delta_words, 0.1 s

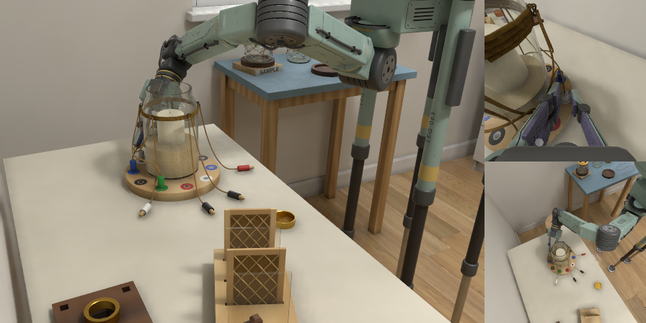R -212 459 1030, -26 62 -74, -93 3 36, 18. Base. Camera 522, 1 44 90, 100 -2 0

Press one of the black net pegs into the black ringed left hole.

R left 5 up 16 away 10 tipaway 6 ccw 5 tipright 2 B500500500
